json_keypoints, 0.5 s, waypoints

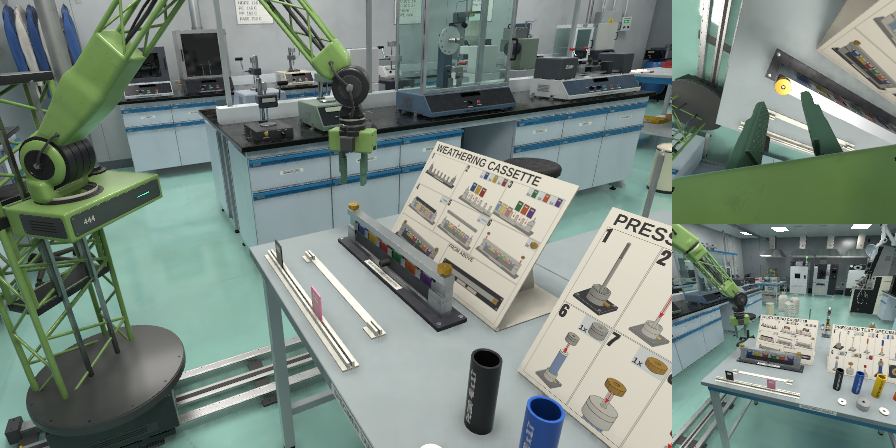R 850 158 174, 0 0 -100, 100 -10 0, 42. Base. Camera 1138 -853 519, -29 87 -40, 95 30 -4
{"arm": {"points": [849.7, 158.0, 294.0, 818.7, 161.2, 174.0, 880.4, 155.1, 173.9]}, "base": [0.0, 0.0, 0.000]}

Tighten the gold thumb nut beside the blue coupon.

{"done": true}
